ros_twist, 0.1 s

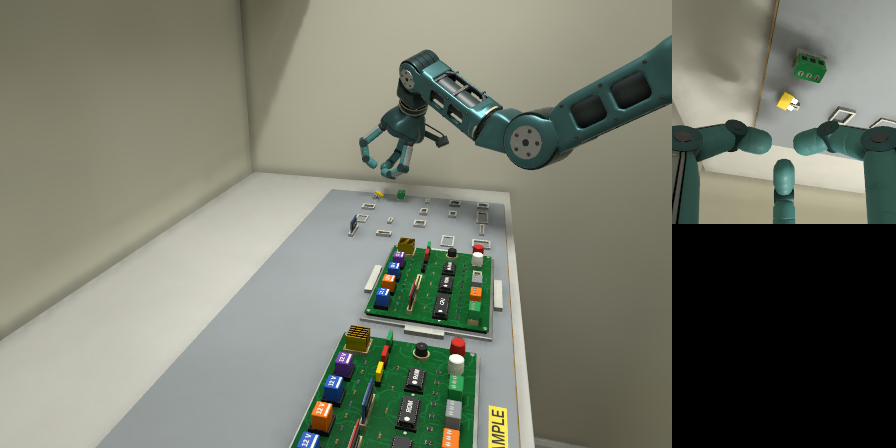R 701 -80 70, 38 23 -90, -21 96 16, 21, tips 0 -21 136, 16 9 136, -16 9 135. Base. Camera 77 787 388, 60 -70 -38, -76 -65 0

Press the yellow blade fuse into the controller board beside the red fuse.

twist: {linear: {x: -0.004, y: 0.004, z: -0.041}, angular: {x: 0.00, y: 0.00, z: 0.00}}
gripper: {position: 0.023}
thumb: {thumb_x: 0.000, thumb_y: 0.000, thumb_z: 0.000}
index: {index_x: 0.000, index_y: 0.000, index_z: 0.000}
middle: {middle_x: 0.000, middle_y: 0.000, middle_z: 0.000}
cmd_vel: {linear: {x: 0.000, y: 0.000}, angular: {z: 0.00}}
